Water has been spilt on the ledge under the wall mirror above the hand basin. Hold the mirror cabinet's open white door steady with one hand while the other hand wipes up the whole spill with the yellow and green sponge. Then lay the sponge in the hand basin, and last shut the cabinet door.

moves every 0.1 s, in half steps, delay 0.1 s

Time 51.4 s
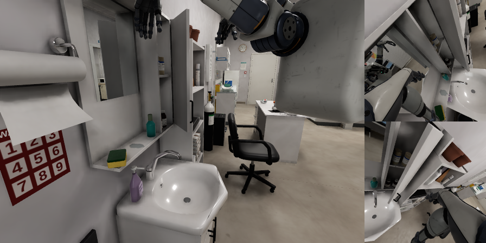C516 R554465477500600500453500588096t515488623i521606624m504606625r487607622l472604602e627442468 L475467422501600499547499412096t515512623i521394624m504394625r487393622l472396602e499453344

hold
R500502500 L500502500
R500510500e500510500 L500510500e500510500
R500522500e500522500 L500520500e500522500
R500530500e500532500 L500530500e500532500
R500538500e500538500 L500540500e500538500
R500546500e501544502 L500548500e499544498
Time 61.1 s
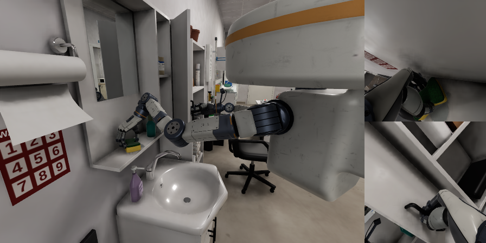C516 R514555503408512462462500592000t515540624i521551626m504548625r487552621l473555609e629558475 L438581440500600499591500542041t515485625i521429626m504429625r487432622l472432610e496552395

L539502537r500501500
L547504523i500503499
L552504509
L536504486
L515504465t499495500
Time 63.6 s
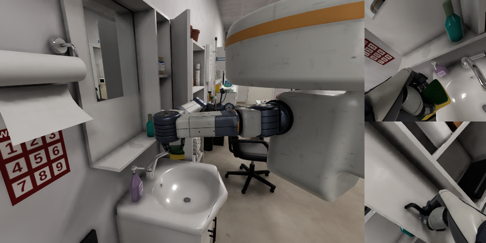C516 R514555503408512462461500592000t515540624i521551626m504548625r487552621l472555609e629558475 L492587432500600499600500505043t516487625i521428626m504429626r487432622l472433609e489540372

L530604525500518500500
L522604527502518499500
L520602528502518499500e511534526
L518602528500516500500e515542527
L516604529500516500500
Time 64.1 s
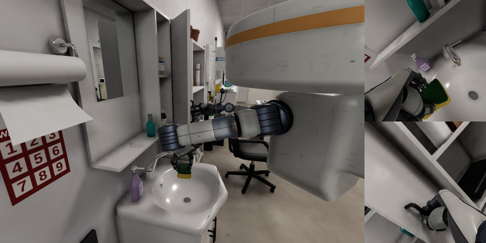C516 R514555503408512462461500592000t515540624i521551626m504548625r487552621l472555609e629558475 L500615439500600499599500487043t516487625i521428626m504429626r487432622l472433609e491551379

L514602529502516499500
L511604532502514501500
L505604534502510501500
L503604534e538546542
L499602535
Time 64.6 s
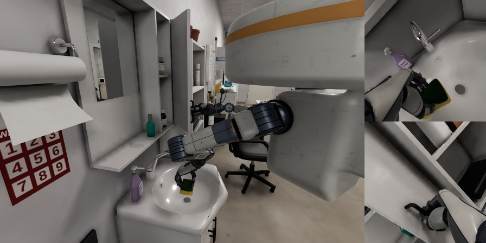C516 R514555504408512462462500592000t515540624i521551626m504548625r487552621l472555609e629558475 L503645447500600499597500474043t516487625i521428626m504429626r487432622l472433609e499565387

L495598536500500500500
L494586531
L494568524
L496552518
L496538509
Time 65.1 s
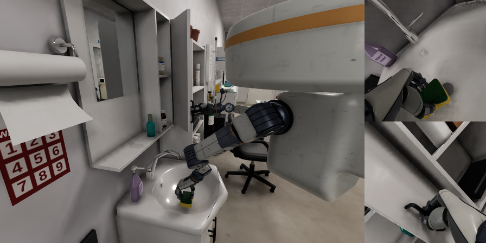C516 R514555503408512462462500592000t515540624i521551626m504548625r487552621l472555609e629558475 L503670455501600499596499473043t516487625i521428626m504429626r487432622l472433609e513578398

L499530504
L499524502
L500518500
hold
hold
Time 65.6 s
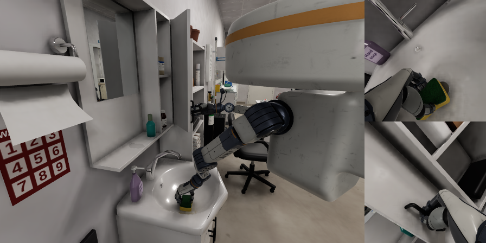C516 R514555504408512462462500592000t515540624i521551626m504548625r487552621l472555609e629558475 L502678457500600499596500474044t516487625i521428626m504429626r487432622l472433609e521582402

L500500500
hold
hold
hold
hold
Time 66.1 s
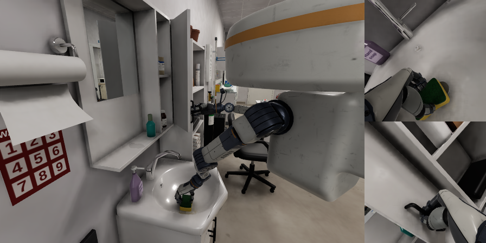C516 R514555503408512462462500592000t515540624i521551626m504548625r487552621l472555609e629558475 L502678457500600499596500473044t515487625i521428626m504429626r487432622l472433609e521582402

Lt500495500i500501500m500500499r501500500l500499500
Lt499499500i500495500m500493500r500493500l500492501
Lt499505500i500487500m500486500r501487500l500484501
Lt500506500i500485500m500485500r500483499l500479499
Lt500505499i500487499m500488499r500484499
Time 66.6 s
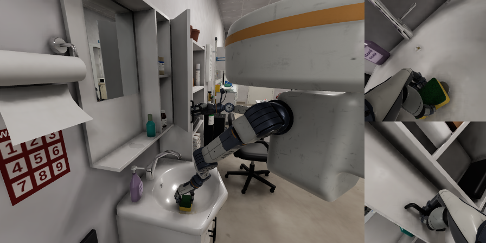C516 R514555504408512462462500592000t515540624i521551626m504548625r487552621l472555609e629558475 L502678457500600499596500473053t515490625i521423626m504422626r487425622l472425611e521582402

Lt500504499i500494499m500494499l501492498
Lt500501500m500498500r500497500
Li500501500
L500494500t500507500i500493500m500493500r500494500l500493498
L502486499
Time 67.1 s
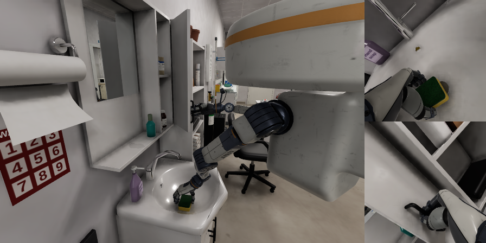C516 R514555503408512462461500592000t515540624i521551626m504548625r487552621l472555609e629558475 L502679457500600499596500474069t515495625i521411625m504411625r487410622l473410609e521582402

Rl501499500 L499470498i500494500
L499450498
R497500495501500498500 L501430496
R489500489503500495500 L503414489
R473500482506502490500 L506410476500500500500e443454465
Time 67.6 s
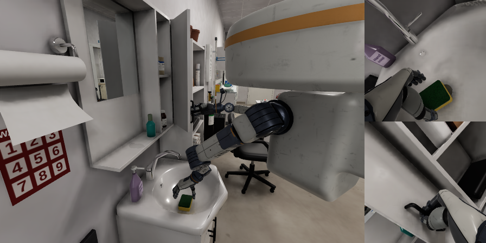C516 R514555503409513462461500592000t515540624i521551626m504548625r487552621l473555609e629558475 L502668456500600500596500474083t515502624i521404625m504404625r487404622l473405607e512577398

R453500473508504483500 L510416460e446454461
R440498470507506481500 L511426449e455460456
R433498472505506486500t502510497 L509438450
R430498479502506493500 L510452460
R435498488501506498500l499499500 L507470473
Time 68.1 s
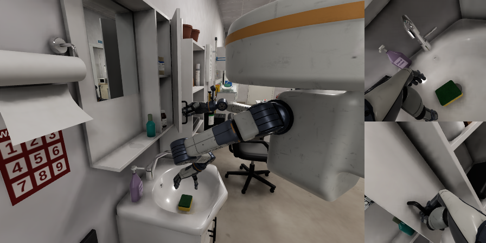C516 R501555497410526465464500593000t514540624i521549625m504548625r487551621l473554609e616557472 L505646446500600500596500474084t515502624i521404625m504404625r487404622l473405607e499566386

R445498494t501506498i500497499 L502484485
R458500499500504500500t500501500i500501500m500499500l500501500 L501494496
R467500501500504500500t500498500i500503501m500502500r500502500l501503500
R474500503t500497500i500505501m500505500r500505500l500505500e472480489
R482500503500502500500t501491499i500513501m500512500r500509500l500508500e482480494
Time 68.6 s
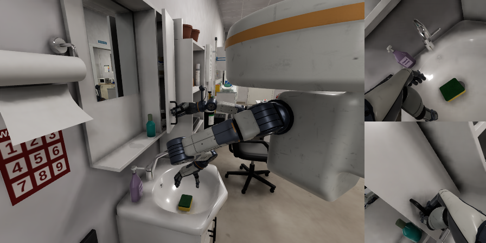C516 R487555495409527469467500595000t514538624i521549625m504548625r487552621l473555609e602553466 L506641442500600500596500474084t515502624i521404625m504404625r487404622l473405607e497564383

R492500502t501483500i500514500m500513500r500511500l500511500e491490498
R498500499t501486500i500516501m500514501r500511501l500510500
Rt500495501i500510500r500508501l500508500
Rt500502500 L499500498
Ri500501499
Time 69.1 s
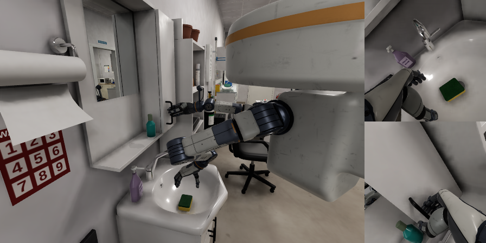C516 R485555496409527470468500595028t515523624i521566627m504566625r487566621l473568609e599550465 L506641442500600499596500474084t515502624i521404625m504404625r487404622l473405607e497565383

Rt500499500i500503499m500503500r500503500l500503500
R509498504t500488500i500513499m500513500r500512500l500513500
R523494508r500512500
R544492517500502500500r500510500
R563490527t500496500i500503500
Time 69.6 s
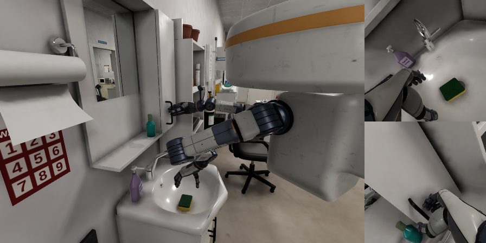C516 R487555496409527470468500595045t515517624i521577625m504577626r487577622l473580609e602551467 L506641442500600499596500474084t515502624i521404625m504404625r487404622l473405607e497565383

R580496537500502500500
R586504543500504500500
R580510543500504500500
R570508539500504500500
R551506528
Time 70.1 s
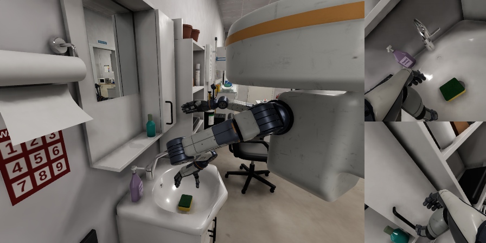C516 R508554507408527473472499596052t515513624i521580625m504580626r487581622l473583609e621555474 L506641442500600499596500474084t515502624i521404625m504404625r487404622l473405607e497565383

R531504516
R514502507500500500500
hold
hold
hold
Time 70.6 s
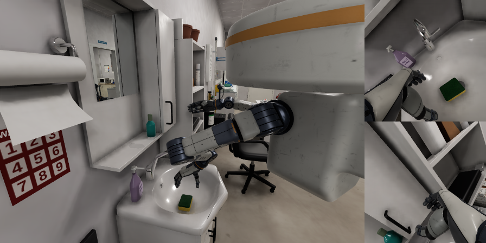C516 R516555511407527474473500596052t515513624i521580625m504580626r487581622l473583609e628555476 L506641442500600499596500474084t515502624i521404625m504404625r487404622l473405607e497565383

hold
R500500500
hold
hold
hold
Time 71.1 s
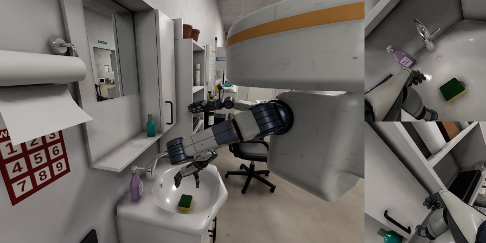C516 R516555511407527474473500596052t515513624i521580625m504580626r487581622l473583609e628555476 L506641442500600499596500474084t515502624i521404625m504404625r487404622l473405607e497565383

hold
hold
hold
hold
hold
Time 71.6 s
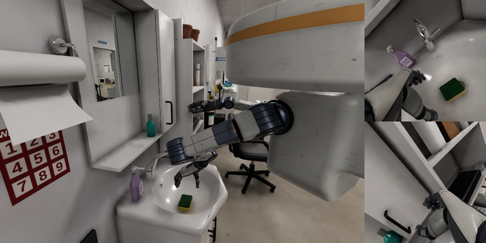C516 R516555511407527474473500596052t515513624i521580625m504580626r487581622l473583609e628555476 L506641442500600499596500474084t515502624i521404625m504404625r487404622l473405607e497565383

hold
hold
hold
hold
hold
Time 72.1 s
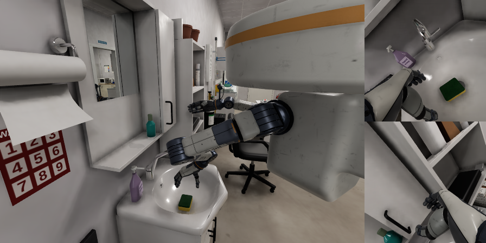C516 R516555511407527474473500596052t515513624i521580625m504580626r487581622l473583609e628555476 L506641442500600499596500474084t515502624i521404625m504404625r487404622l473405607e497565383

done
